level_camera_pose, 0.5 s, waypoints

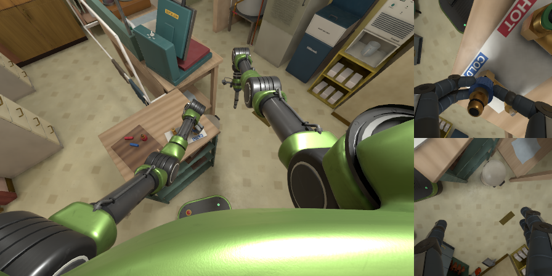R 164 753 650, -1 100 10, -3 -10 99, 126, tips 0 -75 146, 12 74 147, -12 74 147. L -76 865 473, 17 98 -11, -85 20 49, 25, tips 0 21 127, 12 -19 130, -12 -23 130. Base. Camera 919, 0 90 44, 100 0 0
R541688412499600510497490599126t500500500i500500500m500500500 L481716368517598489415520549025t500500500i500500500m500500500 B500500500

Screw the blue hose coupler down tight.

L481716369515598486425520563010t500481489i500513493m500517492
